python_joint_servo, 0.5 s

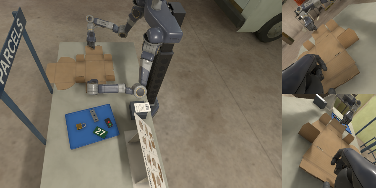R joints 43 33 -32 72 62 -106 -92, 453 -236 56, 0 13 -99, 0 99 13, 28, tips 16 17 107, 16 77 107, 6 43 74, -10 40 66, -21 39 59. L joints 60 43 -65 73 83 -92 -88, 450 242 55, 0 -13 -99, -1 99 -13, 29, tips 16 -16 107, 16 -77 108, 7 -44 74, -10 -40 66, -22 -39 59. Torso joints 597. Base. Camera 408 1045 1117, -22 -55 -80, -97 18 15
right.servo_j([0.758, 0.569, -0.563, 1.257, 1.089, -1.842, -1.603])
right.gripper.move(0.028)
right.move_thumb(0.016, 0.017, 0.107)
right.move_index(0.016, 0.077, 0.107)
right.move_middle(0.006, 0.043, 0.074)
right.move_ring(-0.010, 0.040, 0.066)
right.move_little(-0.021, 0.039, 0.059)
left.servo_j([1.054, 0.758, -1.141, 1.267, 1.451, -1.605, -1.531])
left.gripper.move(0.029)
left.move_thumb(0.016, -0.016, 0.107)
left.move_index(0.016, -0.077, 0.108)
left.move_middle(0.007, -0.044, 0.074)
left.move_ring(-0.010, -0.040, 0.066)
left.move_little(-0.022, -0.039, 0.059)
torso.move(0.597)
base.move(0.000, 0.000, 0.000)

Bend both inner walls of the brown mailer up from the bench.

right.servo_j([0.773, 0.576, -0.563, 1.149, 1.080, -1.816, -1.709])
right.gripper.move(0.026)
right.move_thumb(0.016, 0.018, 0.106)
right.move_ring(-0.010, 0.041, 0.066)
left.servo_j([1.056, 0.746, -1.135, 1.169, 1.448, -1.596, -1.636])
left.gripper.move(0.026)
left.move_thumb(0.015, -0.019, 0.105)
left.move_index(0.016, -0.078, 0.107)
left.move_ring(-0.010, -0.040, 0.067)
